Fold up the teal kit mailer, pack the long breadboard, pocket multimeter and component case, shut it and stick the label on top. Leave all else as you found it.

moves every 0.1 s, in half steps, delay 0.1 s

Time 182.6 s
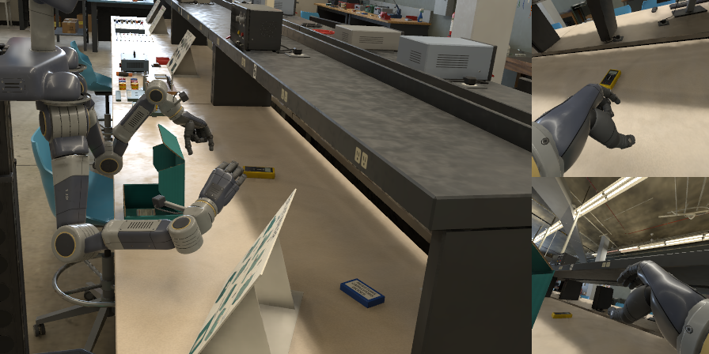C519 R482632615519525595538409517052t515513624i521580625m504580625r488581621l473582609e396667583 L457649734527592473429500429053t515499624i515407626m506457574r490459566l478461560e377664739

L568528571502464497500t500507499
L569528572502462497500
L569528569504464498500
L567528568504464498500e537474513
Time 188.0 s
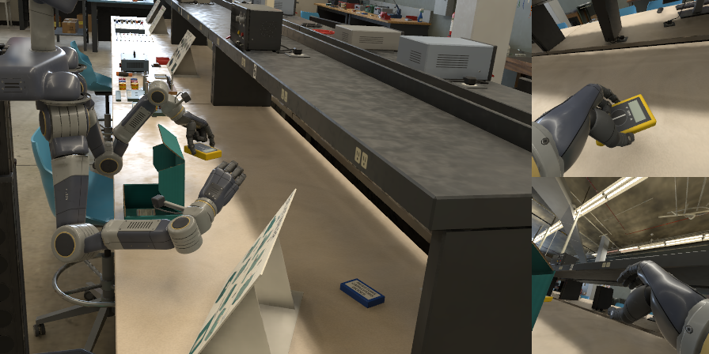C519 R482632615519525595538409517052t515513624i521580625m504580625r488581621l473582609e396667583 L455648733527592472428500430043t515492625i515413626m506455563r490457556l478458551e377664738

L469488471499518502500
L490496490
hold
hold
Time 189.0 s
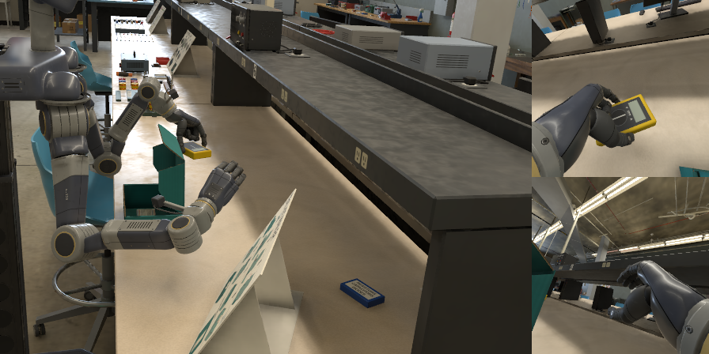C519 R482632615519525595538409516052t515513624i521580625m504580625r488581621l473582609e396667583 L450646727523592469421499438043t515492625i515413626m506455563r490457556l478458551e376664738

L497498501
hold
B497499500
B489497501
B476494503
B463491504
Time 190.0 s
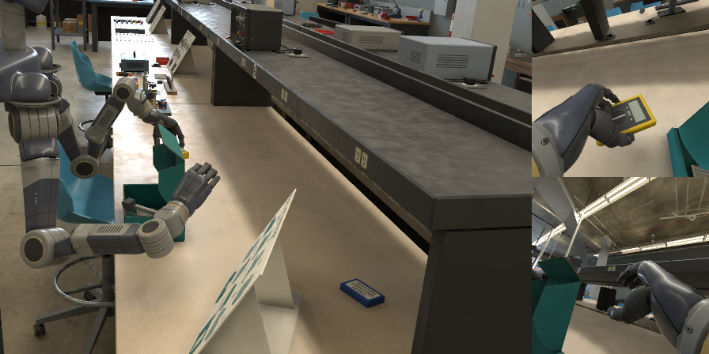C519 R463632606518525595538409517052t515513624i521580625m504580625r488581621l473582609e377667573 L429646718524592470422499437043t515492625i515413626m506455563r490457556l478458551e355664727

B445487506
B451488505
B460490505
B472493503
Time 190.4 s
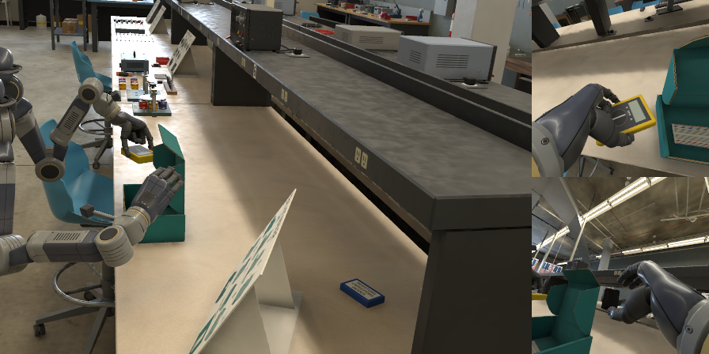C519 R443632595516525595538409518052t515513624i521580625m504580625r488581621l473582609e358667560 L407646706525592470424500435043t515492625i515413626m506455563r490457556l478458551e333664714

B485497502
B494497495
B492493481
B485487463
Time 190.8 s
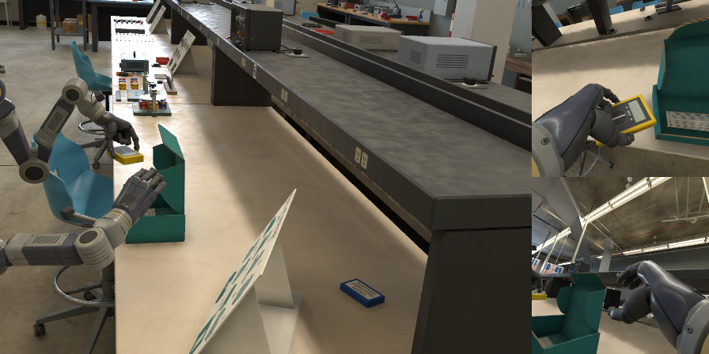C519 R436632590516525595537409518052t515513624i521580625m504580625r488581621l473582609e351667555 L400646701525592470424500435043t515492625i515413626m506455563r490457556l478458551e326664709

B478482451
B476481448
B478483455
B486489470
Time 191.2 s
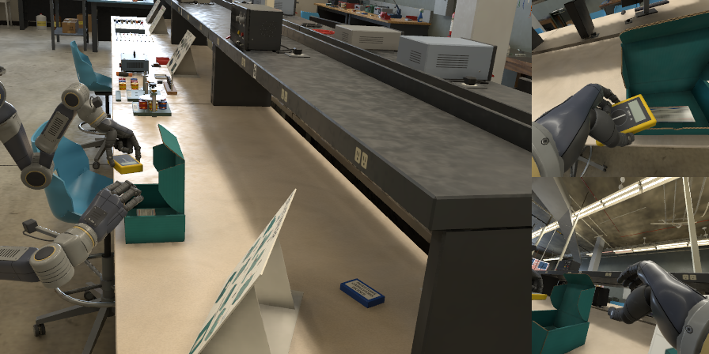C519 R424632563529525592540409513052t515513624i521580625m504580625r488581621l473582609e335667540 L403646678520592467416499446043t515492625i515413626m506455563r490457556l478458551e331664696

B495496488
hold
hold
hold
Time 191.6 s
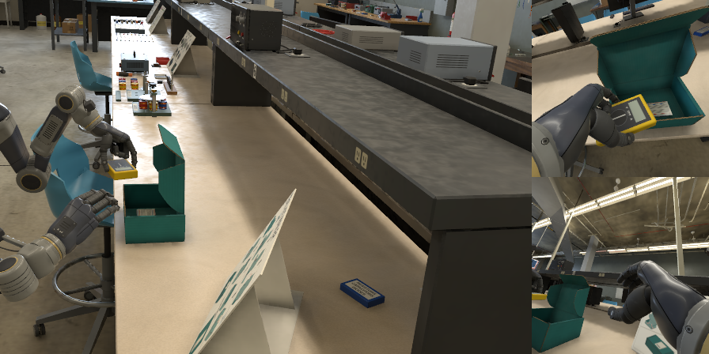C519 R419632553533525591540409511052t515513624i521580625m504580625r488581621l473582609e328667535 L404646669519592466413499451043t515492625i515413626m506455563r490457556l478458551e332664691

hold
hold
hold
hold
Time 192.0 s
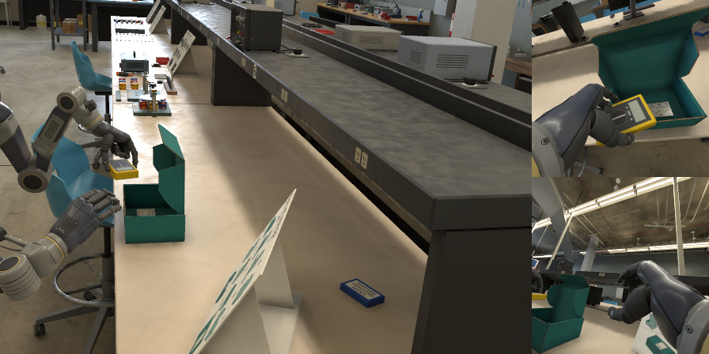C519 R418632553533525591540409510052t515513624i521580625m504580625r488581621l473582609e328667535 L403646669519592466413500451043t515492625i515413626m506455563r490457556l478458551e332664691

hold
hold
L511504481500508500500
L528512459500518500500
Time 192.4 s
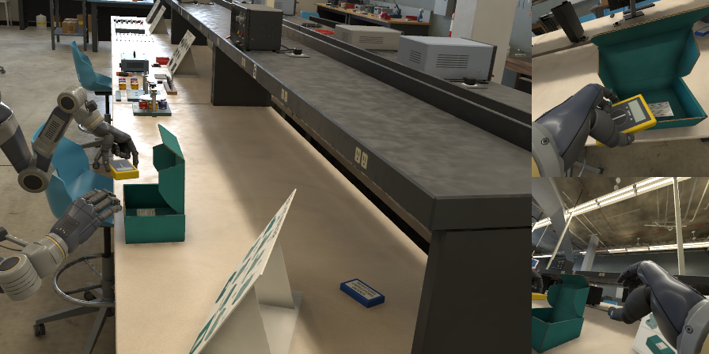C519 R419632553533525591540409511052t515513624i521580625m504580625r488581621l473582609e328667535 L404646669518592466413499451043t515492625i515413626m506455563r490457556l478458551e332664691

L540520445500524500500
L544522443500526500500
L542518446498524499500
L533514455498520499500
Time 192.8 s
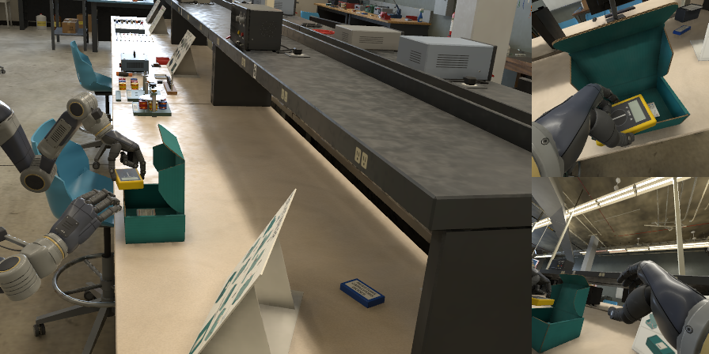C519 R419632553533525591540409511052t515513624i521580625m504580625r488581621l473582609e328667535 L412650659512592464406499466043t515492625i515413626m506455563r490457556l478458551e336663689

L517508475499512497500
L503500492
hold
L497498501500500500500
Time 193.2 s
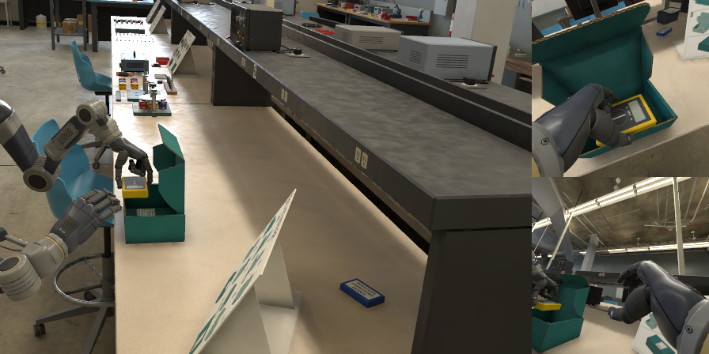C519 R419632553533525591540409511052t515513624i521580625m504580625r488581621l473582609e328667535 L417653652509592462403499475043t515492625i515413626m506455563r490457556l478458551e338662689

hold
L503502502
L524520504
L543542508
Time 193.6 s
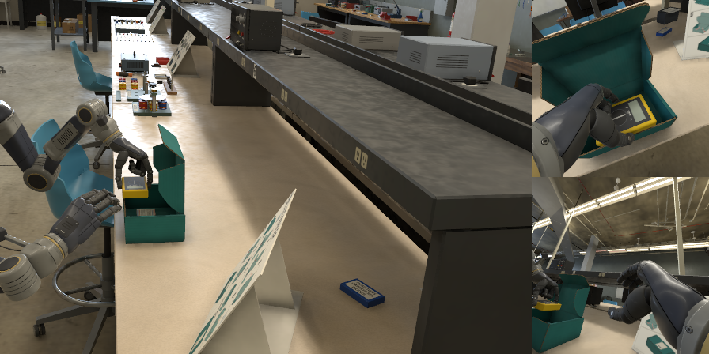C519 R419632553533525591540409511052t515513624i521580625m504580625r488581621l473582609e328667535 L417653652509592462403499475043t515492625i515413626m506455563r490457556l478458551e338662689

L540564508
L524578507
L509578504
L502566501e466516493
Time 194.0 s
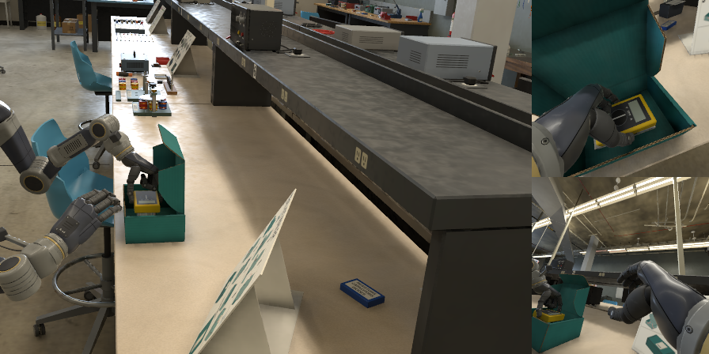C519 R419633553533525591540409511052t515513624i521580625m504580625r488581621l473582609e328667535 L426666653508592462403499475043t515492625i515413626m506455563r490457556l478458551e335664687

L499546502
L498528503
hold
L497504501
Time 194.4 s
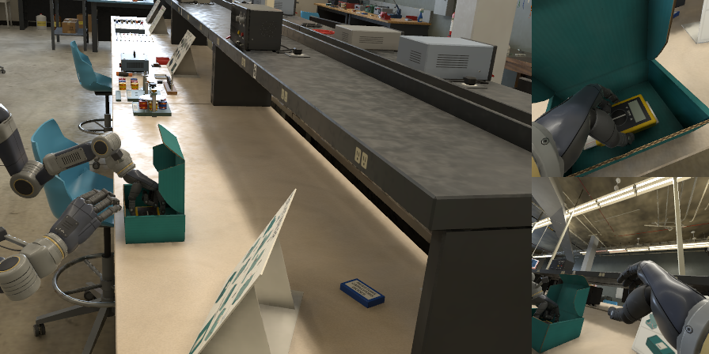C519 R419632553533525591540409511052t515513624i521580625m504580625r488581621l473582609e328667535 L426677653509592462403499475043t516492625i515413626m506455563r490457556l478458551e329667685

hold
L497504501
Lt500479498i501520498
Lt500493500i500507500
Lt500501500i500499500
Lt500502500i500498500
L497504501t500503500i500497500
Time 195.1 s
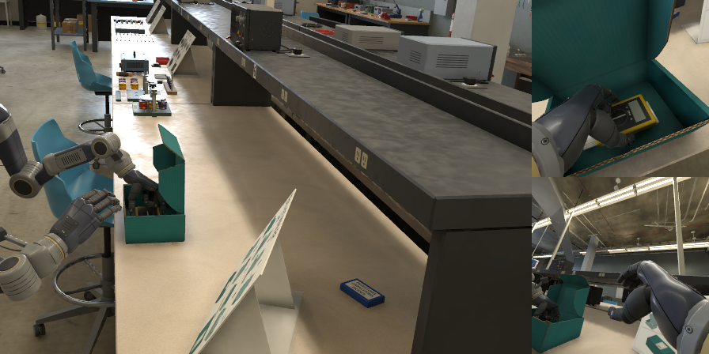C519 R419632553533525591540409511052t515513624i521580625m504580625r488581621l473582609e328667535 L426677653509592462403500475045t516494625i515412625m506455563r490457556l478458551e329667685

Lt500504500i500496500
Lt499507500i500494500m500501505r500501504l501502503
Li500496500m500502507l500501503
Lt499503500m500502508r500502507l501502505
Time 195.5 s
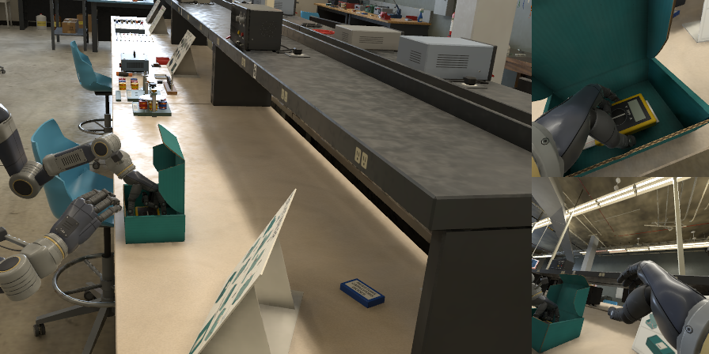C519 R419632553533525591540409511052t515513624i521580625m504580625r488581621l473582609e328667535 L426678653509592462403499475053t515499625i515406626m506456565r490458557l478459553e329667685

Lm500500506r500501504l500501502
Lm500499504r500500502l500500502
Lr500500502l500500502
Lr500501503
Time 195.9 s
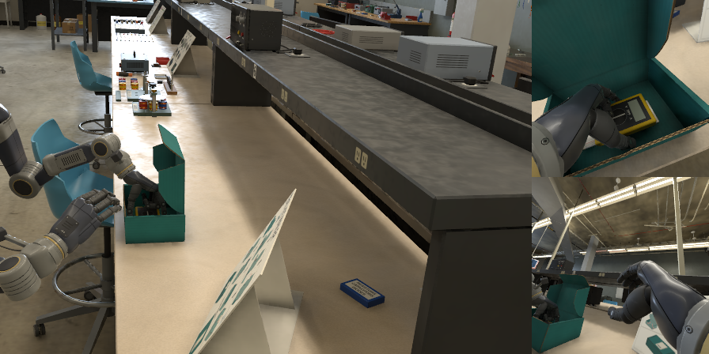C519 R419632553533525591540409511052t515513624i521580625m504580625r488581621l473582609e328667535 L426678653509592462403499475055t515501625i515405626m506457573r490459562l478460556e329667685

Lm500500501
Lr500500502l500500501
L497496501l500500501
L497480501
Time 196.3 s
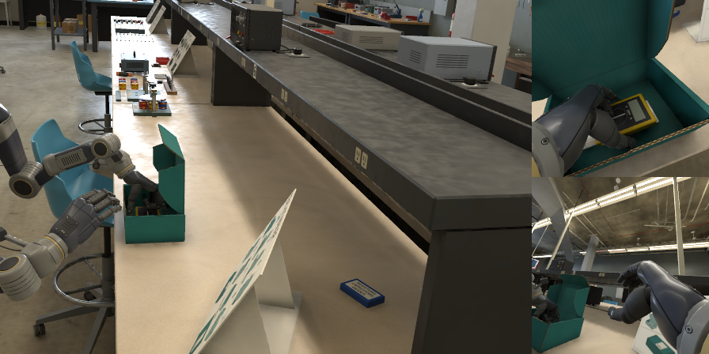C519 R419632553533525591540409511052t515513624i521580625m504580625r488581621l473582609e328667535 L426678653509592462403499475055t515501625i515405626m506457574r490460565l478460558e329667685

L499462502
L501444503l501501501
L499430502
L489426498
